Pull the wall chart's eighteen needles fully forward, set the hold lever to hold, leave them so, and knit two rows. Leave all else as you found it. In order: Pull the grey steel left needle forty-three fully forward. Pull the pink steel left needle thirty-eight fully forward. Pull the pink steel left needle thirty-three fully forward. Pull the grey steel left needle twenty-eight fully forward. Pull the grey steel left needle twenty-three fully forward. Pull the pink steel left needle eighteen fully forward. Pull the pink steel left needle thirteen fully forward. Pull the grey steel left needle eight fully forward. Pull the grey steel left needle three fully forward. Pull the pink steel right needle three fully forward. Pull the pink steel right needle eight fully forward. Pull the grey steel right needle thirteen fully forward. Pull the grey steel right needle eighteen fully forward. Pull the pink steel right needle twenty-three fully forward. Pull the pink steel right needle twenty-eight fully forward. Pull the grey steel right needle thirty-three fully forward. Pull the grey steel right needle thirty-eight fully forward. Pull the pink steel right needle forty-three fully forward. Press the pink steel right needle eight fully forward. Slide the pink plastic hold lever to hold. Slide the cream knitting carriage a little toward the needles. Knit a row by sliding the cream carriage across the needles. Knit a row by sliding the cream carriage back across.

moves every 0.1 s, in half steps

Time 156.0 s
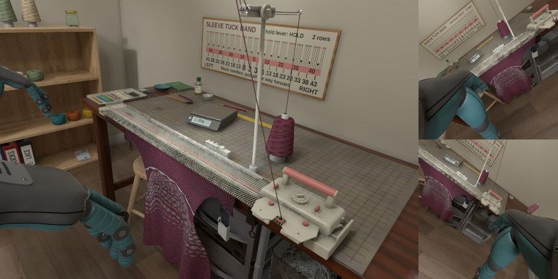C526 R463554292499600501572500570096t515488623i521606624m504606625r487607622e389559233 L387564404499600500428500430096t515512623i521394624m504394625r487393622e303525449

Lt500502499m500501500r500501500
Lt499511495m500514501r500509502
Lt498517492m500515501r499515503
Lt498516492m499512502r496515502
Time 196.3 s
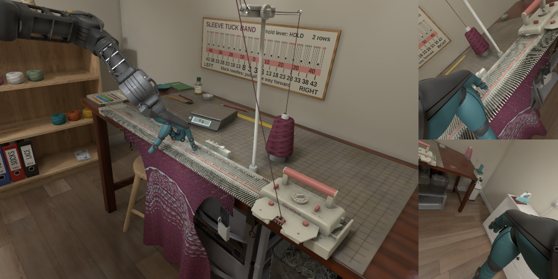C526 R426554223500600501600500494096t515488623i521606624m504606625r487607622e332559238 L475600442500600500408500460089t513531614i521394624m505460564r490462559e394522497

L464508538
L496508523
L524508510
L531508505
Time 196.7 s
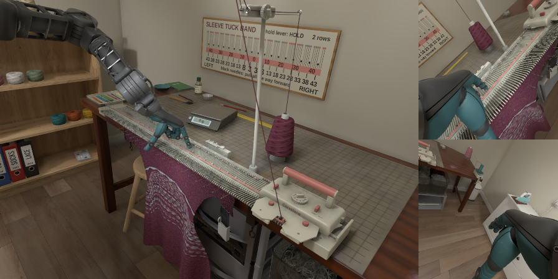C526 R426554223500600501600500494096t515488623i521606624m504606625r487607622e332559238 L473602448500600500408500460089t513531614i521394624m505460564r490462559e390521499

L518512509
L505516507
L500516502
hold
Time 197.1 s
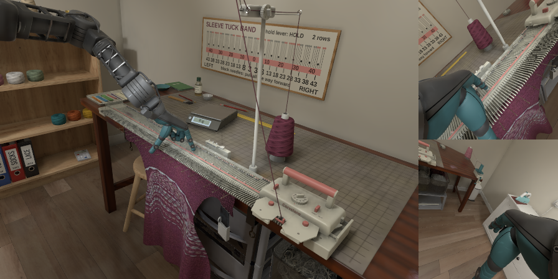C526 R426554223500600501600500494096t515488623i521606624m504606625r487607622e332559238 L475605449500600500408500460089t513531614i521394624m505460564r490462559e391522498

L500504500
hold
hold
L490502491
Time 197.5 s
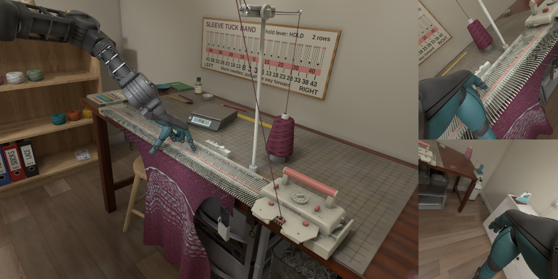C526 R426554223500600501600500494096t515488623i521606624m504606625r487607622e332559238 L476605449501600500408501460089t513531614i521394624m505460564r490462559e391522498

L483500483
L486486486
L493472493
L500476500
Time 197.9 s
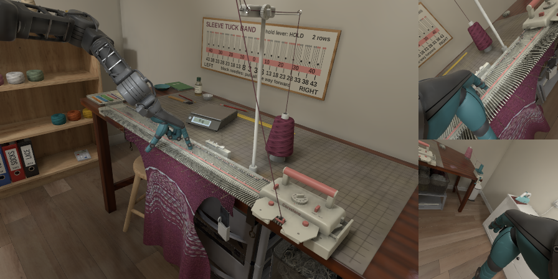C526 R426554223500600501600500494096t515488623i521606624m504606625r487607622e332559238 L473601447500600500408500460089t513531614i521394624m505460564r490462559e390522499

hold
hold
hold
L516494483e523494490
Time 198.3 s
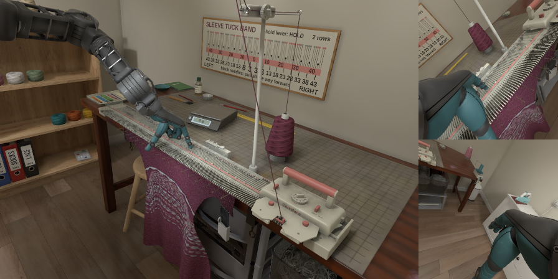C526 R426554223500600501600500494096t515488623i521606624m504606625r487607622e332559238 L473601447500600500408500460089t513531614i521394624m505460564r490462559e390521499

L535488464e543500479
L554482447
L561482437
L566482432
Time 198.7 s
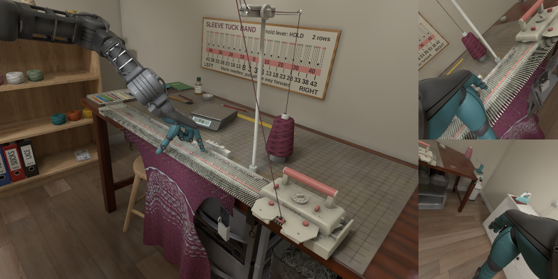C526 R426554223500600501600500494096t515488623i521606624m504606625r487607622e332559238 L485597435500600500408500460089t513531614i521394624m505460564r490462559e402523492

L568486430
L568492430e569510438
L568496430e566504434
L568502432
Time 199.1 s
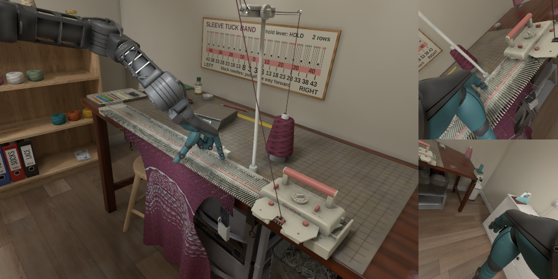C526 R426554223500600501600500494096t515488623i521606624m504606625r487607622e332559238 L499596420500600500408500460089t513531614i521394624m505460564r490462559e416525479

L566506432
L557508440
L547508450
L535508464
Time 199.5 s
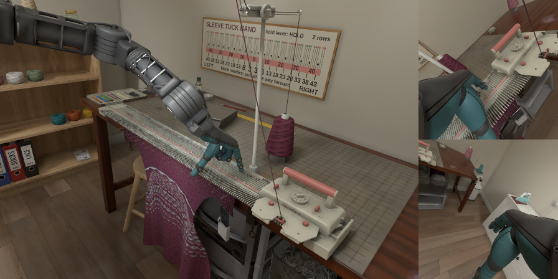C526 R426554223500600501600500494096t515488623i521606624m504606625r487607622e332559238 L511597408500600500408500460089t513531614i521394624m505460564r490462559e426528464

L526506475
L514502488
hold
L500500500
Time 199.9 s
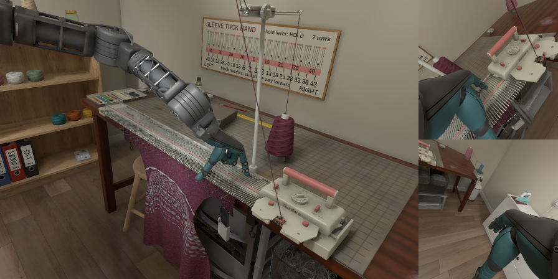C526 R426554223500600501600500494096t515488623i521606624m504606625r487607622e332559238 L514598405500600500408500460089t513531614i521394624m505460564r490462559e429529460

hold
L502498498498500500500
L506492497491500497500
L512484496485498492500
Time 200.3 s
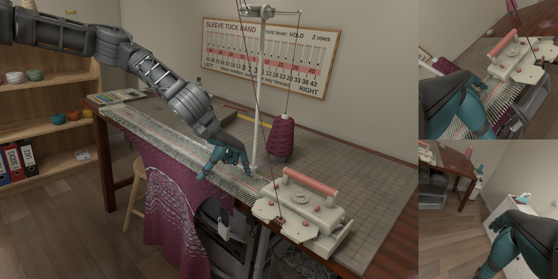C526 R426554223500600501600500494096t515488623i521606624m504606625r487607622e332559238 L515597404501600496408500460089t513531614i521394624m505460564r490462559e428529460

L519480493476498488500
L524480488471498486500e487502520
L528490485469498487500e492506511
L532506483467498487500e493514505
